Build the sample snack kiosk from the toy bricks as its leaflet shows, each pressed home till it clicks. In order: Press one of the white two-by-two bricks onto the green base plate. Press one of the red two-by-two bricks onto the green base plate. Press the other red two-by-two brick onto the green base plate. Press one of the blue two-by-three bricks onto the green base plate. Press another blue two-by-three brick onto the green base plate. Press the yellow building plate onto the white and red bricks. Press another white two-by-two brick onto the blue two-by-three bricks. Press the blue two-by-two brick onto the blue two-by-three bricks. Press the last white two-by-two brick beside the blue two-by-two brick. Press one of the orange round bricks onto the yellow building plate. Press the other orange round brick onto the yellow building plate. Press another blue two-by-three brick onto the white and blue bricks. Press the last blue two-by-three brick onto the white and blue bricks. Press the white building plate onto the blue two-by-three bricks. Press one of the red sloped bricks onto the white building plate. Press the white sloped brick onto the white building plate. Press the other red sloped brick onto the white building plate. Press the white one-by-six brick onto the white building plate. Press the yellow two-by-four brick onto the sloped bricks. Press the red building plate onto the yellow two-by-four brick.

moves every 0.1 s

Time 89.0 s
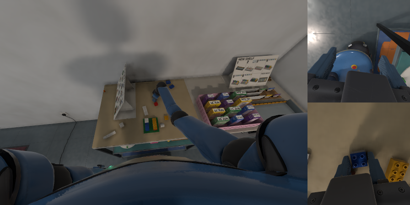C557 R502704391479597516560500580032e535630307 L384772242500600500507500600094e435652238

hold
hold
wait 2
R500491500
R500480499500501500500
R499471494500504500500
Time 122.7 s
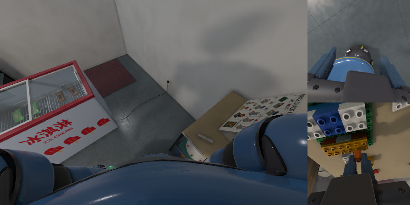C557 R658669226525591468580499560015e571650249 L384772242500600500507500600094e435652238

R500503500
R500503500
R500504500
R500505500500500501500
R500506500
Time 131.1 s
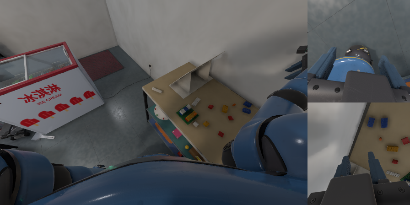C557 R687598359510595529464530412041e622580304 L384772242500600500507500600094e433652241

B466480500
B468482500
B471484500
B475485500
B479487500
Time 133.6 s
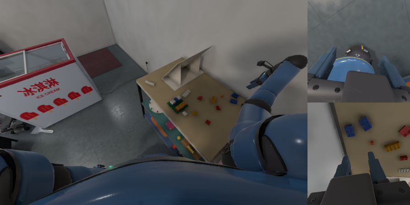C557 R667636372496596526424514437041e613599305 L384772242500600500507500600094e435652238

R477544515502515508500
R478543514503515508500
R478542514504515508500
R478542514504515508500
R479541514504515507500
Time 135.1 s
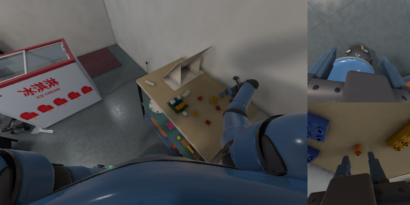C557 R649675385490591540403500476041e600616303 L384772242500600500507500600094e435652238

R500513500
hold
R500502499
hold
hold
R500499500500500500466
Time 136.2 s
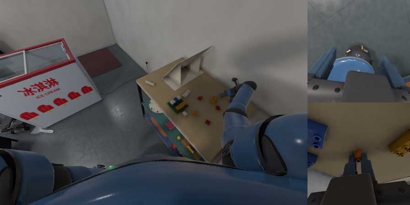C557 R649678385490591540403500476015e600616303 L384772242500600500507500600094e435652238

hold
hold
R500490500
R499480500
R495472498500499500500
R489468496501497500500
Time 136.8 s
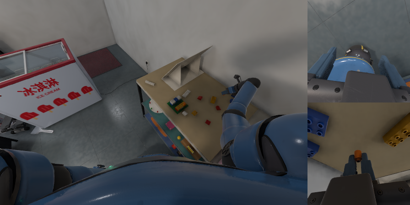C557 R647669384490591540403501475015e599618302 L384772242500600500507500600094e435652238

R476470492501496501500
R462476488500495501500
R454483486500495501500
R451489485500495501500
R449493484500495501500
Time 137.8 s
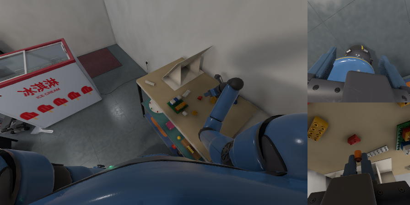C557 R600656369483590540409501459015e573641286 L384772242500600500507500600094e435652238

R448499483500494501500
R448500484500494501500
R448501484499494500500
R449502483499494500500
R449503483500495501500
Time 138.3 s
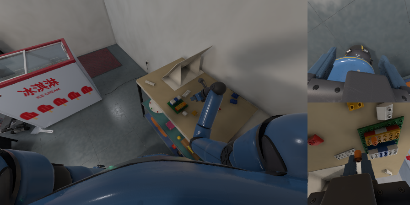C557 R572656360479590537414501449015e561647276 L384772242500600500507500600094e435652238

R450506484499495501500
R455512485499495500500
R462518487499495500500
R475521492499496500500
R488520496499497500500
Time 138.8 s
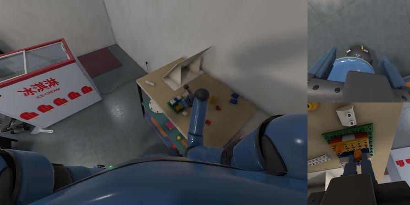C557 R550664353476591533419500441015e554651265 L384772242500600500507500600094e435652239

R496512498
hold
hold
hold
R500502501
R500505501
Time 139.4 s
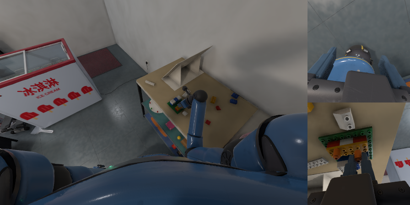C557 R549667353476591533419500441015e553651263 L384772242500600500507500600094e435652239

R500502500
R500498499
R500499500
R500504500
R500505500
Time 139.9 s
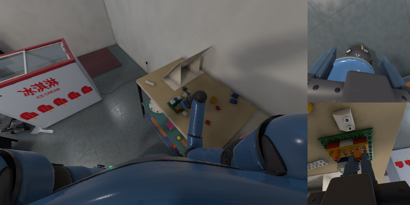C557 R549668353476591533419500441015e553651263 L384772242500600500507500600094e435652238

R500504500
R500503500
R500502500
R500503500
R500504500
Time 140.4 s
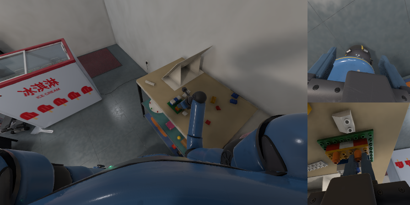C557 R549670353476591533419500441015e553651262 L384772242500600500507500600094e435652239

R500506499
R500508500499500500500
hold
hold
R500503500
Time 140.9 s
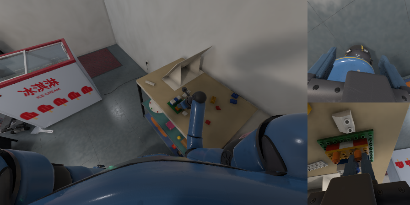C557 R549670353476591534419500441015e553651263 L384772242500600500507500600094e435652239

R500499500500500500500
R500497500
R500496500
hold
hold
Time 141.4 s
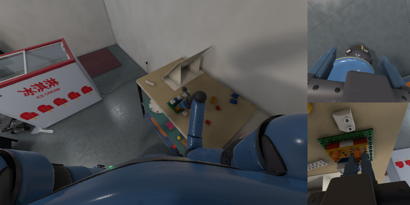C557 R549669353476591534419500441015e553651263 L384772242500600500507500600094e435652239

hold
hold
R500503500
R500504499
hold
hold
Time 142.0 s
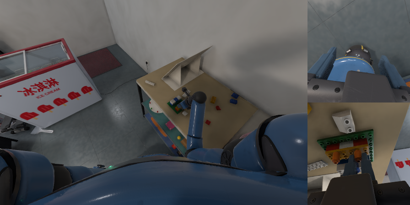C557 R549670353476591534419500441015e553651262 L384772242500600500507500600094e435652239

hold
R500501500
R500503500
R500505500499500500500
R500507500
R500509500
hold
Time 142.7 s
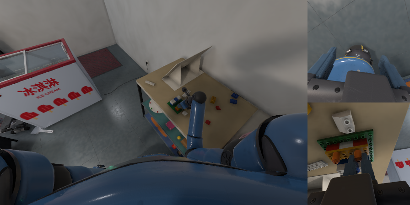C557 R549670353476591534419501441015e553651263 L384772242500600500507500600094e435652239

hold
R500504500
R500500500500500500500
R500498500
R500497500
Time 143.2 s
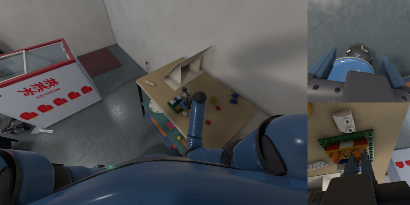C557 R549669352476591534419501441015e553651261 L384772241500600500507500600094e435652238

hold
R500499500
hold
hold
hold
R500503500
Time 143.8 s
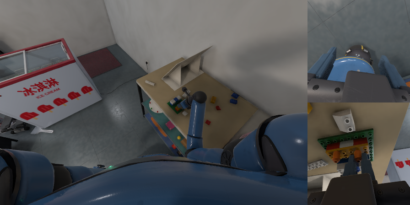C557 R549669353476591534419501441015e553651262 L384772242500600500507500600094e435652238

R500504499
hold
R500500499
hold
R500501500
R500503500499500500500
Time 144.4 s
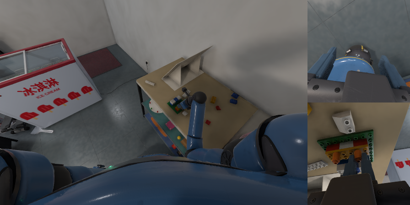C557 R549670352476591534419501441015e553651262 L384772242500600500507500600094e435652238

R500505500
R500506500
R500506500
R500505500
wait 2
R500502500500500500515
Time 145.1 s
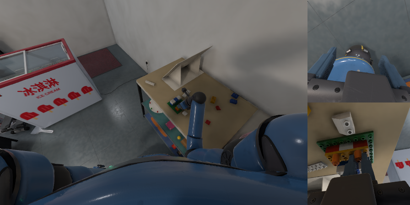C557 R549671353476591533419500441015e553651262 L384772242500600500507500600094e435652239

R500500500500500500514
hold
R500499500
R500499500
hold
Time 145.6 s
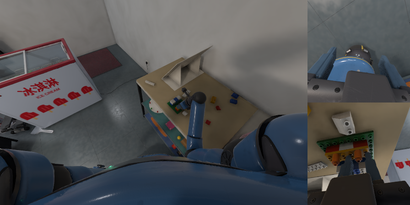C557 R549670353476591533419500441029e553651262 L384772242500600500507500600094e435652239

hold
hold
R500492500500500500540
R501484501501500500540
R503481507502499501540
R508482514502497502535
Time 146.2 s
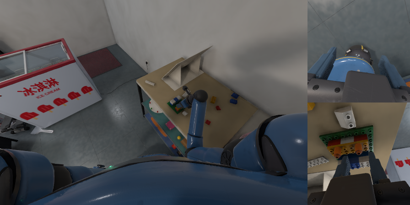C557 R550665354475591535420501440050e553651265 L384772242500600500507500600094e435652239

R521486521502495502500
R534492526500493501500
R545498527499490499500
R552502526498488497500
R554505524496487496500
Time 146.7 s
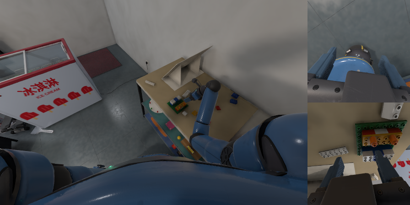C557 R569662367470591530430500428070e563645282 L384772242500600500507500600094e435651238

R555506522495486494500
R556506520495485492500
R557505519495483490500
R558505518494481488500
R560504516494479486500
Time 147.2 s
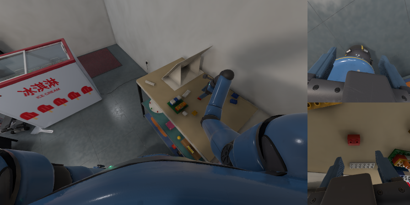C557 R600665378477597511456500410070e578630303 L384772242500600500507500600094e435652238

R561503515495477484500
R562503514496476483500
R563502512498475481500
R564500511499474480500
R564500510501474480500
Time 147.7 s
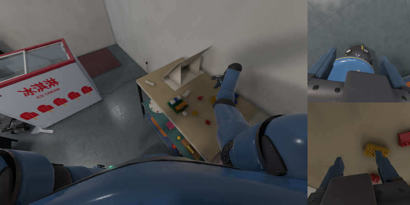C557 R634666385506600500501500400070e590610316 L384772242500600500507500600094e435651238

R565500509503475480500
R565501508505476480500
R563501507506476480500
R556503504508477481500
R547505501509478482500
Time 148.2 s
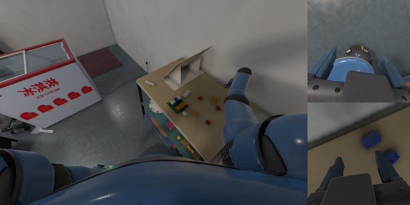C557 R665667388534593515541500409070e599604314 L384772242500600500507500600094e435652238

R534508497510480484500
R522508494510482486500
R510507492508486490500
R503505493506491493500
R501503496504495496500
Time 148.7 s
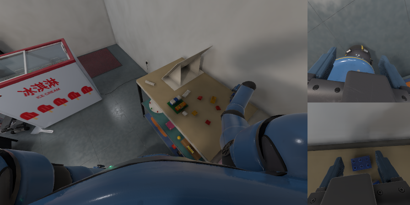C557 R679671385546578543569500427070e598620301 L384772242500600500507500600094e435652239

hold
hold
hold
hold
R500507500
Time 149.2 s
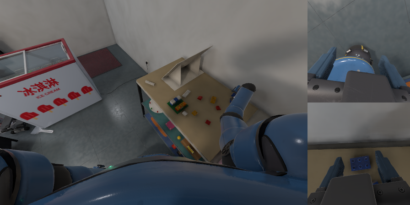C557 R679672385546577545570500429070e598621300 L384772242500600500507500600094e435652238

R500513500
R500514501
R500512501
R499507500
hold
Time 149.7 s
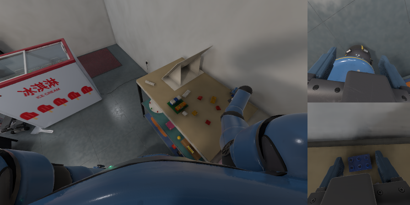C557 R679678385546577545570500429070e598620300 L384772242500600500507500600094e435652238

hold
hold
R500500500500500500465
hold
hold
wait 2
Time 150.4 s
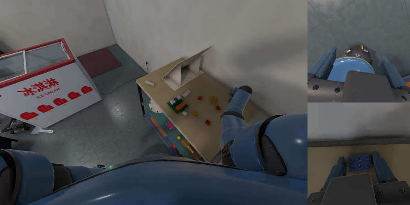C557 R679678385546577545570500429052e598620300 L384772242500600500507500600094e435652238

hold
hold
hold
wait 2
R500490500
R499479500500499500500
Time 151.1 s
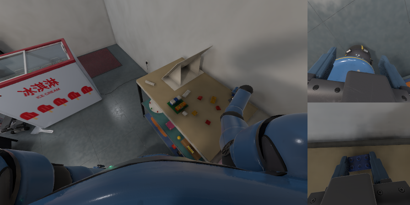C557 R679675385546577545570500429046e598620300 L384772242500600500507500600094e435652238

R494471499500495500500
R485467498500491500500
R469469497500487500500
R453475496500484500500
R441482495500483500500
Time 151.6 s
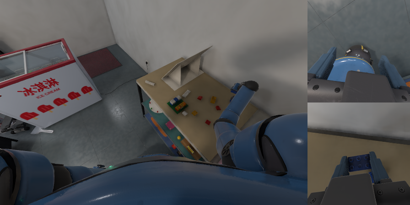C557 R663659383535576554584500445046e591629294 L384772242500600500507500600094e435652238

R435487495500482500500
R434491494500482500500
R433493494500481501500
R432494495499480501500
R432495494499479500500
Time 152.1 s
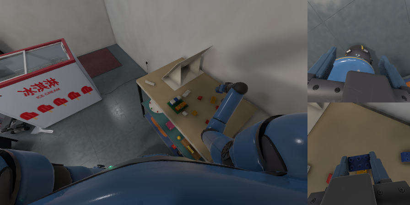C557 R626654380515577563597500478046e576641285 L384772242500600500507500600094e435652239

R431496494500478500500
R431496495500478501500
R431497495500478501500
R431499494500478501500
R431500494500479501500
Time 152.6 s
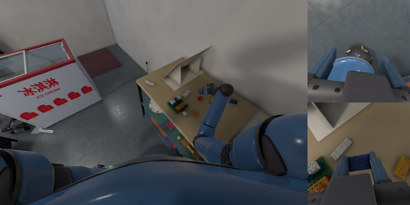C557 R589653377489576564598499518046e565646278 L384772242500600500507500600094e435652238

R431500494500480501500
R432502494499481500500
R433506494499482500500
R440511495500483501500
R451517495500484501500
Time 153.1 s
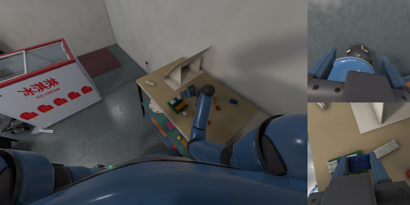C557 R555656374469577556587500549046e557649273 L384772242500600500507500600094e435652238

R469521497500487501500
R485521499500490501500
R494512500
R499504500500498500500
hold
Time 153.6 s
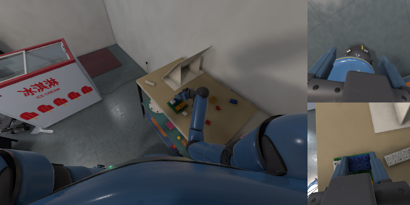C557 R548663373462577552580500559046e555649271 L384772242500600500507500600094e435652238

hold
R500502500
R500505500
R500504500
R500502500
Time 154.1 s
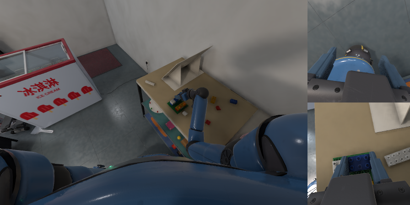C557 R548664373462577552580500560046e555649271 L384772242500600500507500600094e435652238

R499502500
R499503500
R500503499
R501502499
R500504500
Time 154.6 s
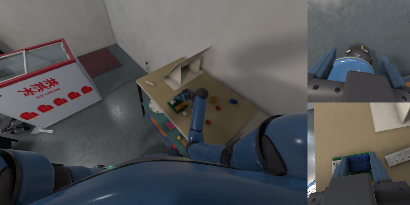C557 R548666373462576552580500560046e555650270 L384772242500600500507500600094e435652239

R500507500499500500500
R500510500498500500500
R500513500497500500500
R500513500
hold
hold
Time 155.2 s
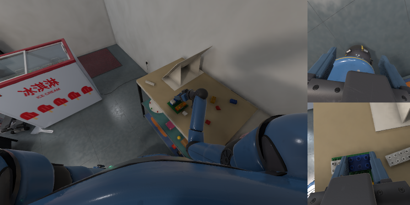C557 R548667374461576552580500560046e556650271 L384772242500600500507500600094e435652239

R500505500499500500515
R500500500500500500514
hold
R500499499
hold
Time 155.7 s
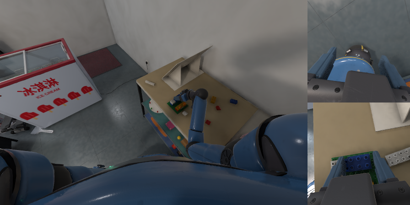C557 R548666373461576552580500560060e555650270 L384772241500600500507500600094e435652238

hold
hold
R500500501
hold
hold
hold
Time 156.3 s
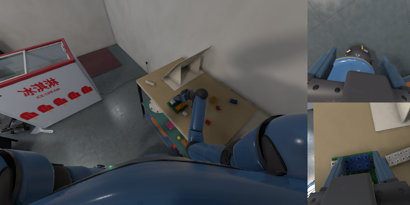C557 R548666373461576552580500560060e555650270 L384772242500600500507500600094e435651238

R500492500500500500494
R501485500
R511486499499499499500
R523490499498499498500
R536494499496498497500
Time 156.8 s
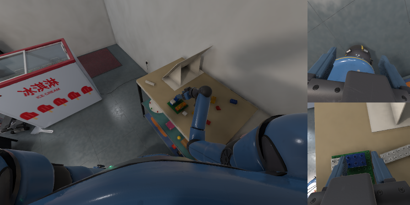C557 R552661373462577551580500560054e557649273 L384772242500600500507500600094e435652239

R547497499494497496500
R552500498493496494500
R553503497492496493500
R553504497492496493500
R553503496492496493500
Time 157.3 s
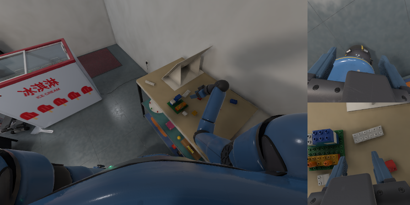C557 R578661372467586539576500565054e568643285 L384772242500600500507500600094e435652238

R553503496492496492500
R554503496492496492500
R554503495492495492500
R554502494492495491500
R554501494492495491500
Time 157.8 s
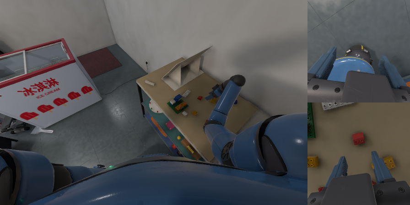C557 R610663369478595521569500572054e581634295 L384772242500600500507500600094e435652238

R554500494492495491500
R554500493492495490500
R554500493492495489500
R554499493492495489500
R554498492492494489500
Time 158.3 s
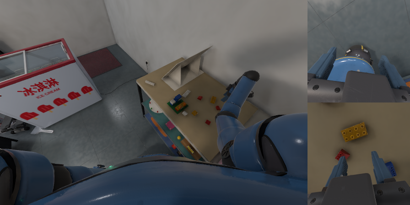C557 R640663365494600504561501579054e594621302 L384772242500600500507500600094e435652238

R555497492492494488500
R555496491492494487500
R553494491493493487500
R550493491494493487500
R538494493495495489500
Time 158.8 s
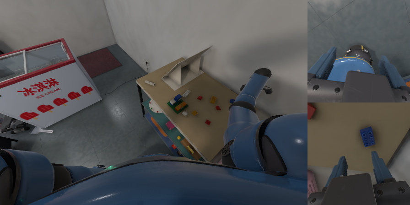C557 R669661360515598490551501586054e605606307 L384772242500600500507500600094e435652238

R526495496497497492500
R513497498
R504499500499499498500
hold
hold
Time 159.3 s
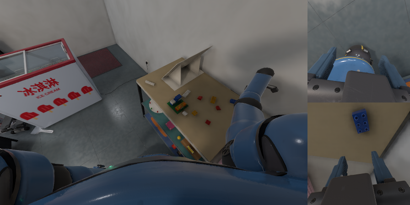C557 R676660358523596487548500588054e607602308 L384772242500600500507500600094e435652238

B501500500
B506504500
B514510500
B520515500
B521515501
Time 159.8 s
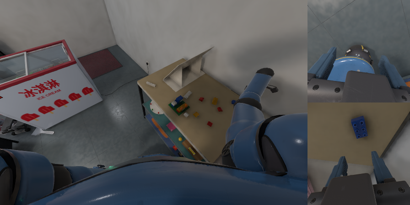C557 R676660359523597487548500587054e606602309 L383771242500600500507500600094e434652239

B515510501
hold
hold
R506500494
hold
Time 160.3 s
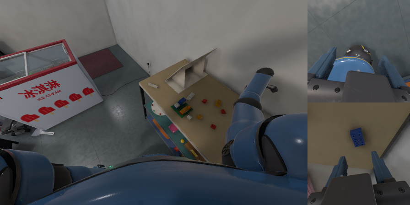C557 R676660359523597487548500587054e606602309 L383772242500600500507500600094e434652239

hold
R496499504500500500500
hold
hold
hold
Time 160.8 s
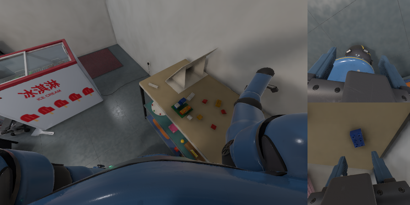C557 R676659358523597487548500587054e608602308 L384772241500600500507500600094e435651238

hold
R499501500 L500501500
R499506501e500507500 L499507500e500507500
R499514501e500515500 L499515500e501515500
R500521500e500520500 L500521500e500520500
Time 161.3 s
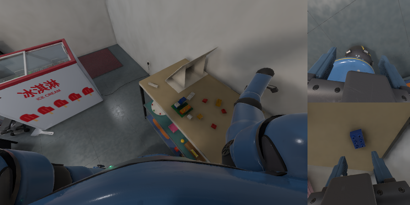C557 R676660359523597487549500587054e608602308 L384772241500600500507500600094e435651238

R501523500e500521500 L501522500e498521500
R501521500e500520500 L500520500e500521500
R500514500e500518500 L500515500e504518500
L500507500e504510500
hold
